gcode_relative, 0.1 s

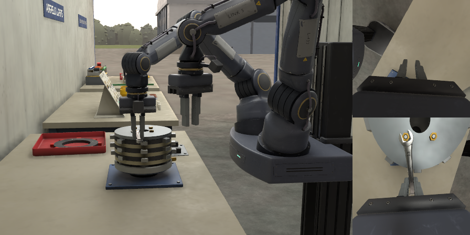R 508 81 999, -1 0 -100, -100 -7 1, 12. L 377 320 1087, 0 0 -100, 86 51 0, 21. Base. Camera 526 1374 1289, -10 -98 -18, -99 11 0

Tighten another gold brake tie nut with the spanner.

T1 G91 G1 X14.3 Y-3.0 Z-0.1 A0.0 B-0.1 C-7.7 S0.2
